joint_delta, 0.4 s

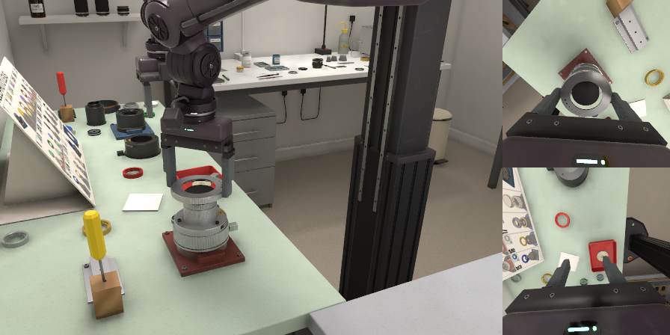R joints 88 49 -115 114 -66 -12 64, 386 -199 182, 1 0 -100, -100 1 -1, 62. L joints 71 31 -101 98 -72 -20 21, 407 101 133, 0 0 -100, 71 -70 0, 96. Torso joints 917. Base. Camera 611 774 471, -38 -84 -40, -91 41 1

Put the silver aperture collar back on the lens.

L496498498495505498496484 B500500500
